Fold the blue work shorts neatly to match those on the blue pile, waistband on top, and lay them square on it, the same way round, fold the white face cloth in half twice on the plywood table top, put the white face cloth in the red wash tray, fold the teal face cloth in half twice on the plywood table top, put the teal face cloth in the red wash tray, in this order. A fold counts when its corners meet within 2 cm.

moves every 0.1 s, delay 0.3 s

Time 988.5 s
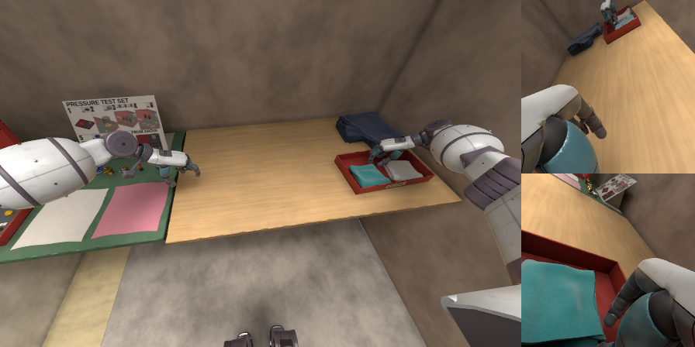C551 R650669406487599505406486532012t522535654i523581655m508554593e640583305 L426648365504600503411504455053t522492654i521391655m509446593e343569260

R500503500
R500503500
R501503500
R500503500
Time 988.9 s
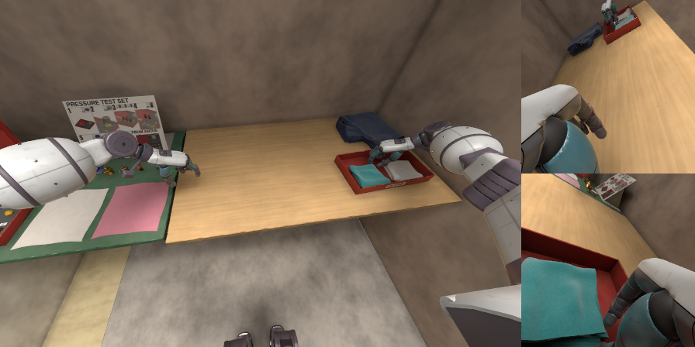C551 R650670406486599505407486533012t522535654i523581655m508554593e639583305 L426648365504600503411504455053t522492654i521391655m509446593e343569260

R500503500
R500503500
R499503501
R499504500
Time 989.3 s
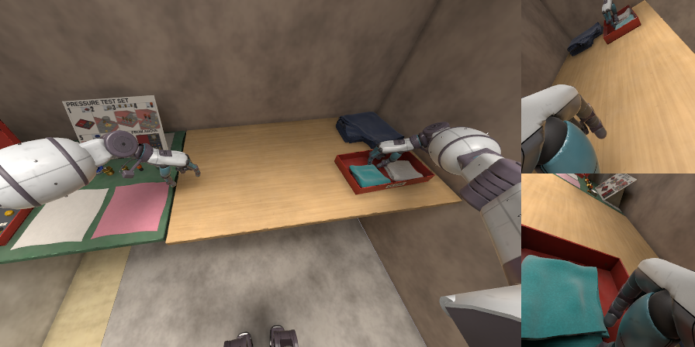C551 R650672406487599505407486533012t522535654i523581655m508554593e639584306 L426648365504600503411504455053t522492654i521391655m509446593e343569260

R500504500
R501503500
R500500500i499500500
hold
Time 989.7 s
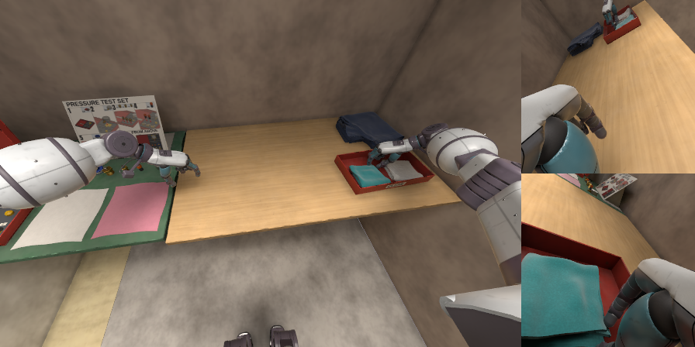C551 R650673406486599505407486533012t522535653i523581655m508554593e638585307 L426648365504600503411504455053t522492654i521391655m509446593e343569260

hold
hold
hold
hold
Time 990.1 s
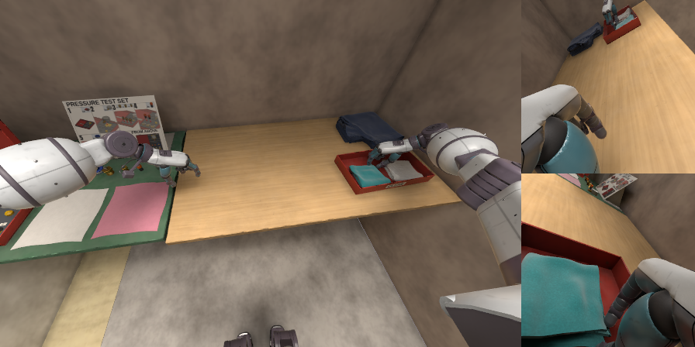C551 R650673406487599505407486533012t522535654i523581655m508554593e637585307 L426648365504600503411505455053t522492654i521391655m509446593e343569260

hold
hold
R500501500
hold
hold
R500502500
hold
R500501500
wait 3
Rt499500499i500499500
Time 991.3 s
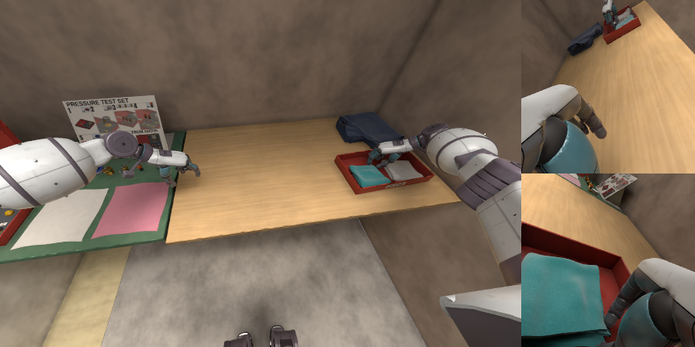C551 R650673406487599505407486533012t522535653i523581655m508554593e637585307 L426648365504600503411505455053t522492654i521391655m509446593e343569260

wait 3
R500501500
hold
R500502500t501500501
hold
Rt501499501
hold
hold
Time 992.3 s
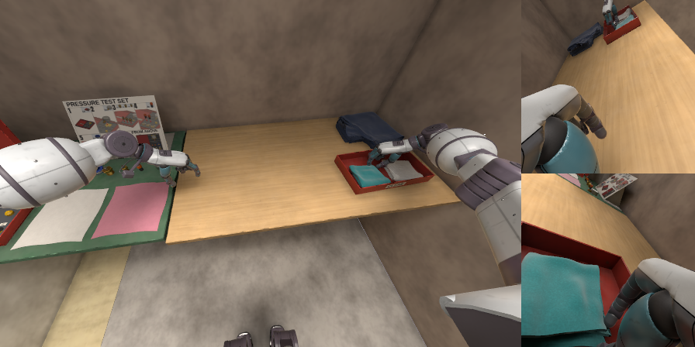C551 R650673406487599505407486533011t521536653i523581655m508554593e637585307 L426648365504600503411505455053t522492654i521391655m509446593e343569260

Ri500500499
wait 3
Rt501500500i500502500
Rt501503500i504493501
R500502500500500500500
Ri504493500
Ri503497500
R500502500
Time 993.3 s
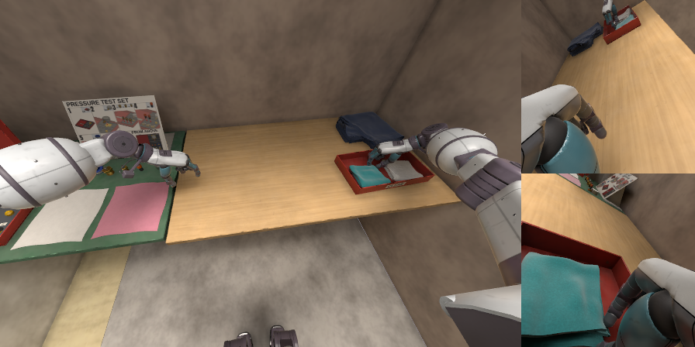C551 R650673406487599505407486533009t521537653i526578655m508554593e637585307 L426648365504600503411505455053t522492654i521391655m509446593e343569260

hold
hold
hold
hold
hold
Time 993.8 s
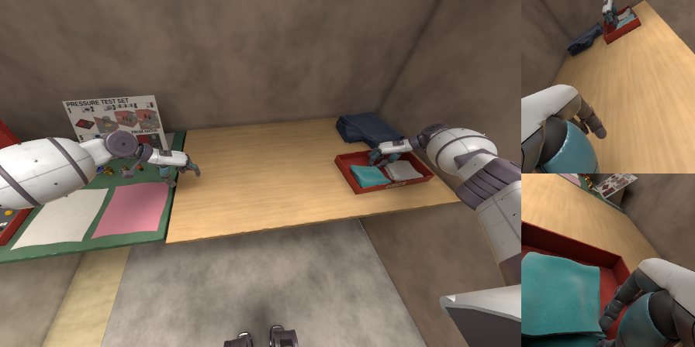C551 R650673406487599505407486533005t522539653i529574655m508554593e637585307 L426648365504600503411505455053t522492654i521391655m509446593e343569260

Rt500504500i500495499
Rt500506500
Rt500508500
Rt500507500
Rt500504500
Rt500499500
Rt499494499
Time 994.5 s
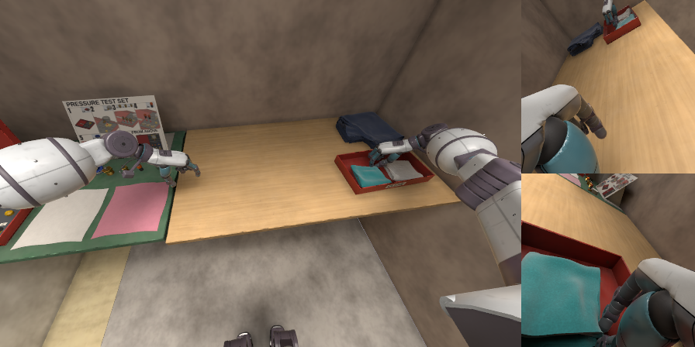C551 R650673406487599505407486533000t522545653i529570654m508554593e637585307 L426648365504600503411505455053t522492654i521391655m509446593e343569260

Rt499493498
Rt500493498
Rt500494499
Rt501499501
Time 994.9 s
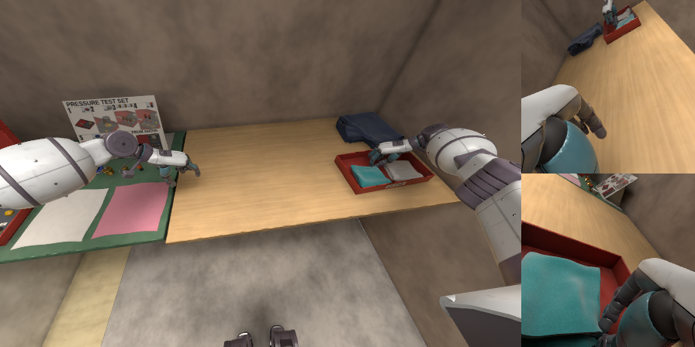C551 R650673406487599505407486533000t521543653i529569654m508554593e637585307 L426648365504600503411505455053t522492654i521391655m509446593e343569260

Rt501502502
Rt501504502
Rt501507501
Rt501508501
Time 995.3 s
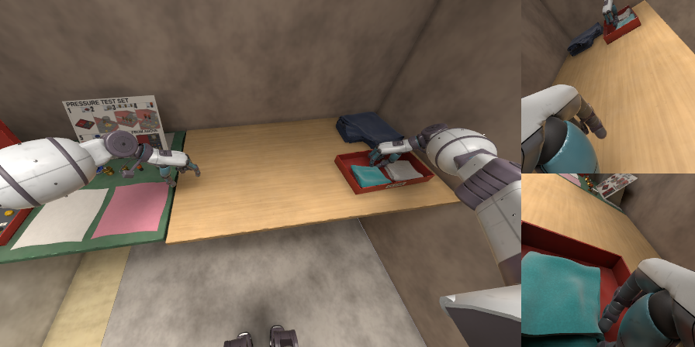C551 R650673406487599505407486533004t521538652i529569654m508554593e637585307 L426648365504600503411505455053t522492654i521391655m509446593e343569260

Rt501507500
hold
Rt500499498
Rt500494498
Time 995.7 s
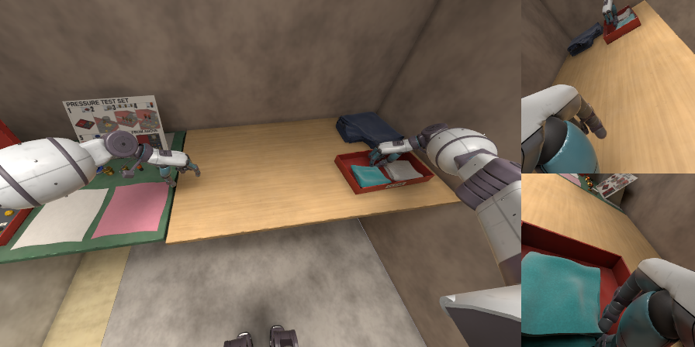C551 R650673406487599505407486533000t522545654i529569654m508554593e637585307 L426648365504600503411505455053t522492654i521391655m509446593e343569260

Rt500495497
Rt499492498
Rt500496500
Rt500500502
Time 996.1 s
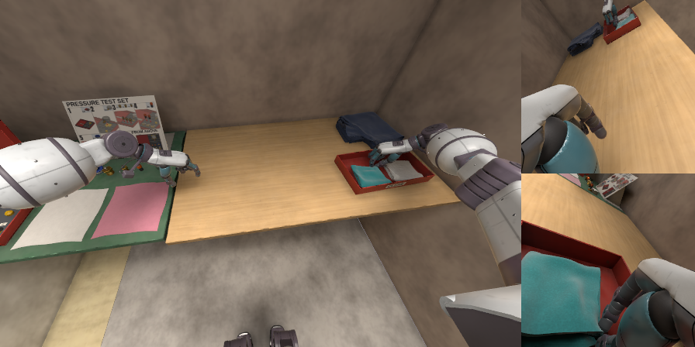C551 R650673406487599505407486533000t522543652i529569654m508554593e637585307 L426648365504600503411505455053t522492654i521391655m509446593e343569260

hold
Rt500504502
Rt501505501
Rt501506501
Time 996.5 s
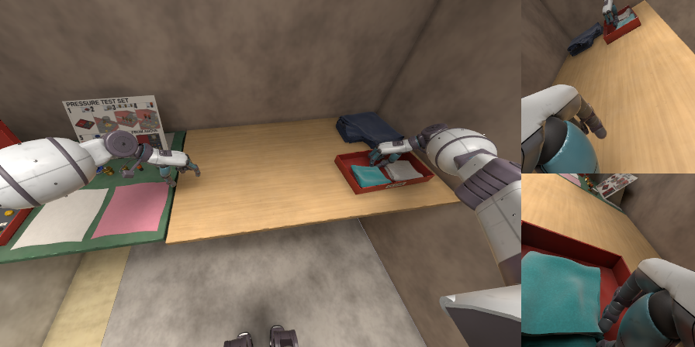C551 R650673406487599505407486533002t522539652i529569654m508554593e637585307 L426648365504600503411505455053t522492654i521391655m509446593e343569260

hold
Rt500502500
R500501500t500498498
R500500501t499494498
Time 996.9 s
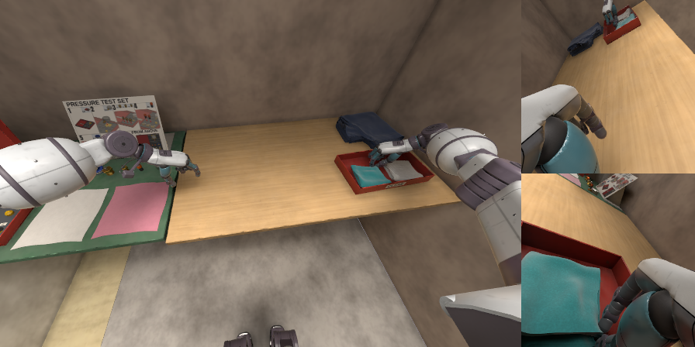C551 R650673406487599505407486533000t522544654i529569654m508554593e637585307 L426648365504600503411505455053t522492654i521391655m509446593e343569260

R500497501t499494497
R500495501t500497500
R500494501t500500501
R499494502t500502501
